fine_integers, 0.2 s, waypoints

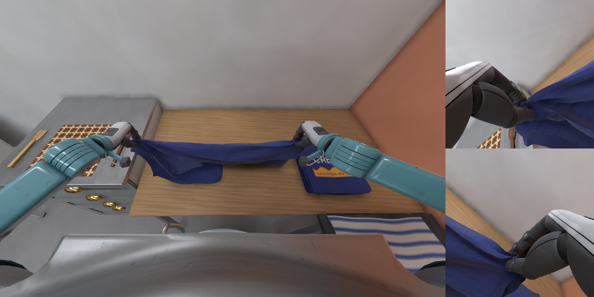R 437 -274 1087, 34 0 -94, 94 0 34, 0, tips 15 35 125, 22 51 126, 5 51 127. L 435 319 1082, 33 1 -94, -94 0 -33, 0, tips 18 -37 125, 21 -53 126, 6 -51 125. Base. Head 0 55. Camera 98 0 1516, 57 0 -82, 0 -100 0
43701,-27438,108696,20310,20324,3584,17,1544,3538,12488,2184,5058,12574,466,5052,12657,43530,31946,108246,-20351,20339,-3437,0,1760,-3749,12526,2081,-5293,12588,610,-5110,12550,0,0,0,14,9587

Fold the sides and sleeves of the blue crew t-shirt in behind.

43701,-27439,108796,20305,20326,3584,0,2031,7459,10511,1789,2525,11153,521,3597,11738,43531,31945,108346,-20350,20333,-3445,0,2002,-7770,10415,1885,-2747,11264,468,-3941,11891,0,0,0,10,9588
